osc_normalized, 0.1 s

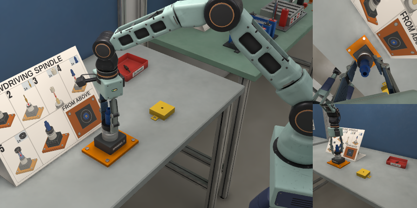R 622 -41 116, 0 0 -100, 68 -73 0, 62. Camera 259 983 977, 16 -79 -59, -97 -22 3

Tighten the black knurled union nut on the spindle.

[0.000, 0.000, 0.000, -0.001, 0.000, 0.305, 0.11]
